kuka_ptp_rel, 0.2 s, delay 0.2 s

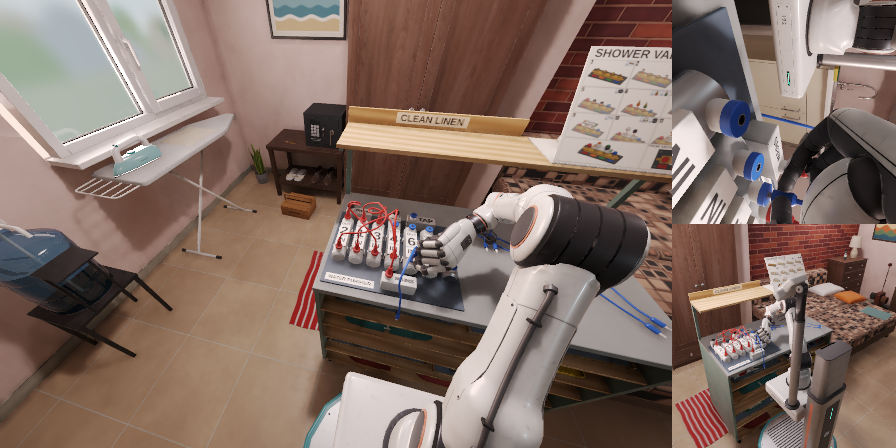R joints 17 34 91 -13 132 95, 535 38 954, 17 80 -58, -98 16 -7, 0, tips 26 52 155, 27 79 157, 9 64 89, -14 61 79, -32 60 72. Torso joints 470. Base. Head 14 43. Camera 22 175 1541, 71 17 -69, 23 -97 0

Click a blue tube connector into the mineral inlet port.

PTP_REL {A1 -0.01, A2 0.34, A3 0.06, A4 0.34, A5 -0.58, A6 0.15}
GRIP(0.2)
SET_thumb({thumb_x 0.0, thumb_y 1.0, thumb_z 0.0})
SET_index({index_x 0.4, index_y -1.0, index_z 0.0})
